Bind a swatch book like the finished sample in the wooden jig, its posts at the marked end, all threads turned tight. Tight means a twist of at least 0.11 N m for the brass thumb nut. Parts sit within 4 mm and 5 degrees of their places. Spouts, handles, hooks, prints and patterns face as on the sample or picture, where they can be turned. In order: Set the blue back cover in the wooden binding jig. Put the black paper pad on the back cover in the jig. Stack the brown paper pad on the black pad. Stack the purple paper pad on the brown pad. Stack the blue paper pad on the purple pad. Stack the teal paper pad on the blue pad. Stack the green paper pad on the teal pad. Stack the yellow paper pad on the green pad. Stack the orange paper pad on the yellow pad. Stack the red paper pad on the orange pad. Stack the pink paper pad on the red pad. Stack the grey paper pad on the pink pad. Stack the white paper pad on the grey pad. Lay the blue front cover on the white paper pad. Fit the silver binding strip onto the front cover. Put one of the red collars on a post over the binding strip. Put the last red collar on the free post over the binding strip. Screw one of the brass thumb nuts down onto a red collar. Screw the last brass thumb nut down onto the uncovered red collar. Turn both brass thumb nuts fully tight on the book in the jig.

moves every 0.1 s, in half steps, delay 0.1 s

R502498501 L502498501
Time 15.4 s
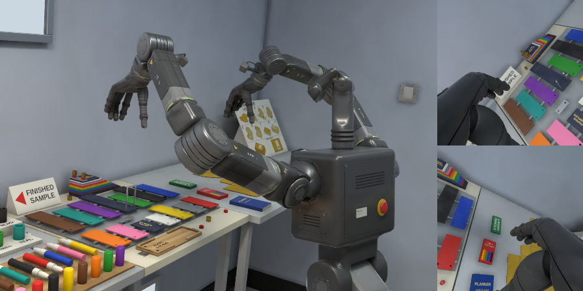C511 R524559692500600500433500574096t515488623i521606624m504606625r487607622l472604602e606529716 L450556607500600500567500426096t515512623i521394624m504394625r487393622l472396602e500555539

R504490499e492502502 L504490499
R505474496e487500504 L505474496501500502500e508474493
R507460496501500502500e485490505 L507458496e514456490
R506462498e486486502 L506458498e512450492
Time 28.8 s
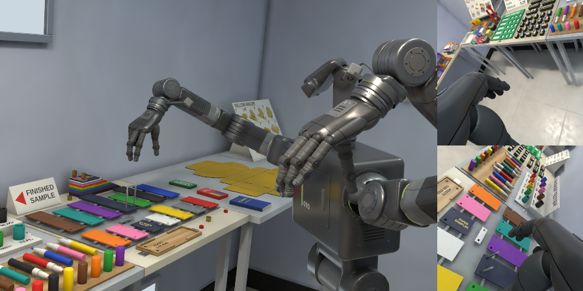C511 R452593659500600500448500414089t515494624i524596626m506600625r490540566l479539560e525573713 L544549448500600500595500531096t515512623i521394624m504394625r487393622l472396602e629546467

R438580515t500512500i500489500m500488500
R436582516498498501500t500510500i500496500m500489500
R436582516i500496500m500495500
R438576515i500500499m501500500
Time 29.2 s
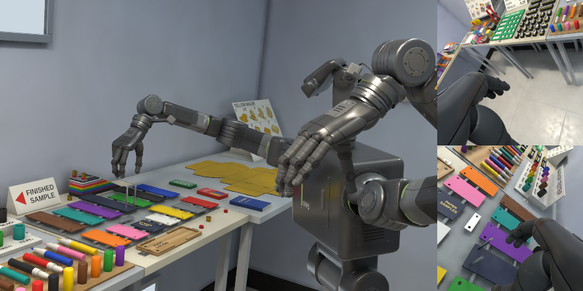C511 R439610662500600499449500414064t515508624i524587626m506586625r490540566l479539560e519576710 L544549448500600500595500531096t515512623i521394624m504394625r487393622l472396602e629546467

R453560512t500509500i500496500m500498500r500500499l500501499
R467542510t500501500i500499500m500498500
R484520503t500499500e491500491
Rl500500501e499494498
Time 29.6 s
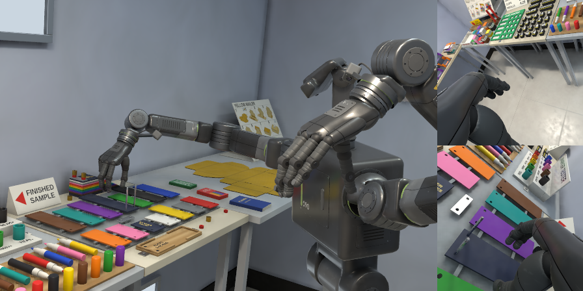C511 R431620664500600499449500414059t515511624i524584625m506585625r490540566l479539559e514578706 L544549448500600500595500531096t515512623i521394624m504394625r487393622l472396602e629546467

hold
hold
hold
hold
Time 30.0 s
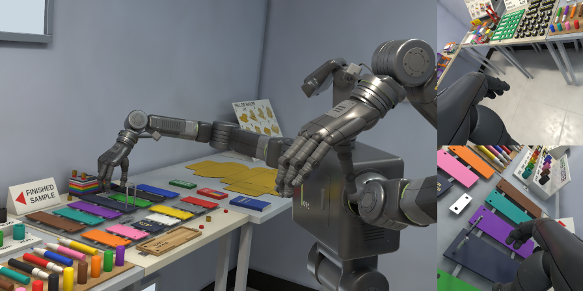C511 R431619664500600499449499414061t515509624i524584625m506585625r490540566l479539560e515578706 L544549448500600500595500531096t515512623i521394624m504394625r487393622l472396602e629546467

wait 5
R501498502
R501496502
hold
hold
hold
R498514496
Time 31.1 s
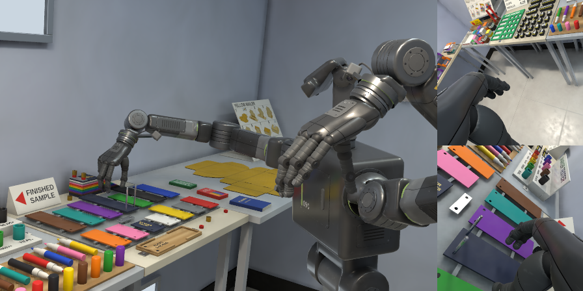C511 R431619664500600499449500414061t515509624i524584625m506585625r490540566l479539560e515578706 L544549448500600500595500531096t515512623i521394624m504394625r487393622l472396602e629546467

R496530496
R496542496500498500500
R495542494
R495540494
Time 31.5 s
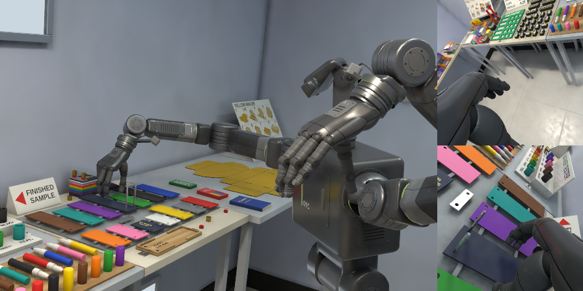C511 R430626663500600500450500414061t515509624i524584625m506585625r490540566l479539560e514580705 L544549448500600500595500531096t515512623i521394624m504394625r487393622l472396602e629546467

R496534496t500503500i500497500m500497500
R496520497t500505500i500495500m500495500
Rt500505500i500495500m500495500
Rt500499500i500495500m500495500
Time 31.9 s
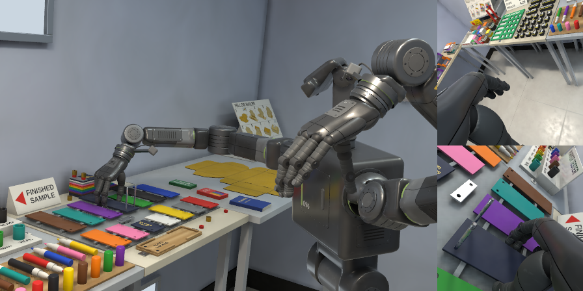C511 R429632662500600499450499413056t515511624i524582625m506582625r490540566l479539560e513581704 L544549448500600500595500531096t515512623i521394624m504394625r487393622l472396602e629546467

R501498502t500502500i500499500m500499500
Rt500508500i500497500m500497500r500501499l500500498
R501494502t501515499i499496500m500497499r500500497
R500478500500502500500t501515499i499495500m500495499l501500497
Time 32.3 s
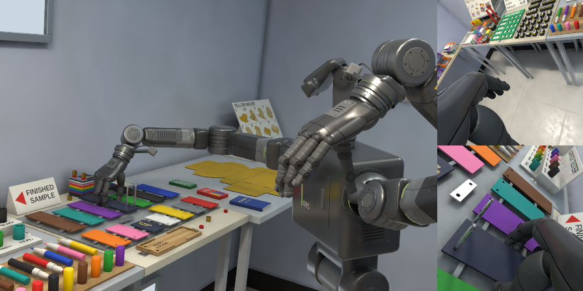C511 R429631662500600499450499413055t515511625i524581626m506581626r490540565l478539559e513581704 L544549448500600500595500531096t515512623i521394624m504394625r487393622l472396602e629546467

R503458496500506500500t501514498i499493499m500493498r500500497
R517448480500518500500i500492499r500500497l501501497
R531452464500530500500
R544470449500538500500r500500497l500500498
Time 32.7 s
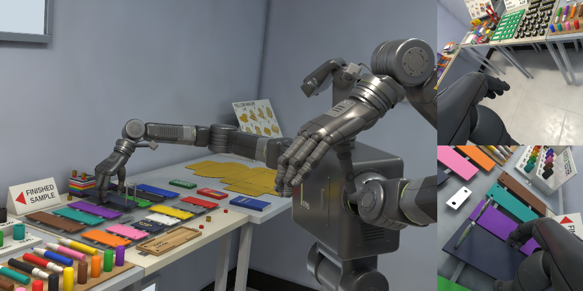C511 R431624660500600500443500418053t515512624i524580625m506581625r490540561l479540556e516579707 L544549448500600500595500531096t515512623i521394624m504394625r487393622l472396602e629546467

R550488444500540500500r500500497l500500498
R551500441500540500500
R547500446500540500500r500501498l500501498
R543500447499540498500e507490505
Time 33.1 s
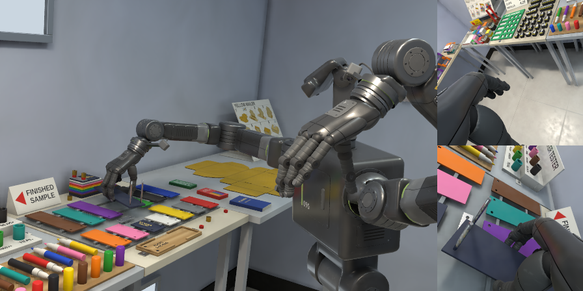C511 R441622649499600500423500436053t515512624i524580625m506581625r490540558l479540553e521578711 L544549448500600500595500531096t515512623i521394624m504394625r487393622l472396602e629546467

R542500450499540498500
R542498450498540501500t501514499r499501499l500501498
R543500452500540500500
R541502453499540498500
